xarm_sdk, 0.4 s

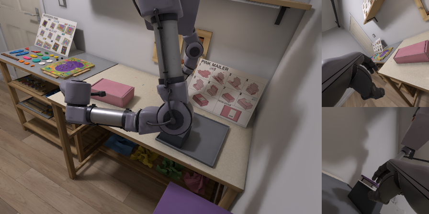R -106 -74 92, -32 82 -47, -17 44 88, 31, tips 15 24 124, 23 70 125, 5 70 125, -11 40 66, -27 38 60. L 329 137 217, 25 -34 -91, -53 73 -42, 52, tips 15 -14 125, 23 -80 126, 5 -81 126, -11 -40 66, -27 -38 60. Base. Camera -34 774 676, 2 -83 -56, -99 -11 12
right.set_servo_cartesian([-105.7, -73.7, 92.3, 118.2, 0.1, -158.7])
right.set_gripper_position(275)
right.move_thumb(15.1, 23.8, 124.5)
right.move_index(22.5, 69.6, 125.4)
right.move_middle(5.0, 70.0, 125.4)
right.move_ring(-11.3, 40.1, 65.8)
right.move_little(-27.0, 37.6, 59.9)
left.set_servo_cartesian([329.1, 136.8, 217.1, -155.0, -0.2, -143.9])
left.set_gripper_position(459)
left.move_thumb(15.2, -13.6, 124.7)
left.move_index(23.5, -80.1, 125.6)
left.move_middle(5.0, -80.7, 125.7)
left.move_ring(-11.3, -40.1, 66.1)
left.move_little(-27.1, -37.7, 59.5)
base.move(0.0, 0.0, 0.0)

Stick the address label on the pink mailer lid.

right.set_servo_cartesian([-120.6, -40.8, 82.3, 118.2, -0.1, -158.3])
right.set_gripper_position(271)
right.move_thumb(15.2, 24.0, 124.5)
right.move_index(22.3, 69.7, 125.4)
right.move_middle(5.0, 70.3, 125.4)
right.move_ring(-11.3, 40.1, 65.7)
right.move_little(-27.0, 37.6, 60.1)
left.set_servo_cartesian([328.9, 136.7, 217.0, -154.9, -0.2, -144.0])
left.set_gripper_position(457)
left.move_thumb(15.4, -13.6, 124.9)
left.move_index(23.5, -79.9, 125.8)
left.move_middle(5.0, -80.6, 125.8)
left.move_ring(-11.4, -40.1, 65.7)
left.move_little(-27.1, -37.8, 59.0)
base.move(0.1, 0.1, 0.0)
